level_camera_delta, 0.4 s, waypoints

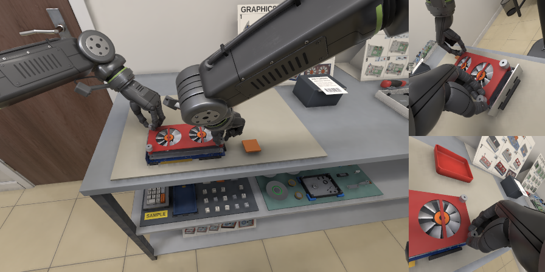R 42 321 312, -1 100 0, 60 1 80, 10, tips 13 28 105, 20 49 106, 5 52 105, -8 34 55, -18 33 50. L -146 320 365, 0 100 0, -97 0 25, 10, tips 13 -27 105, 20 -49 105, 6 -51 105, -8 -34 55, -18 -33 50. Base. Camera 386, 0 71 71, 100 0 0

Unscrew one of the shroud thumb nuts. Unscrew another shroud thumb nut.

R500500500500462500490t502516493i498490496m500491497r500500497l502500497 L500500500500461500490t501489497i500503500m499504499r500500497l500500498 B500500500
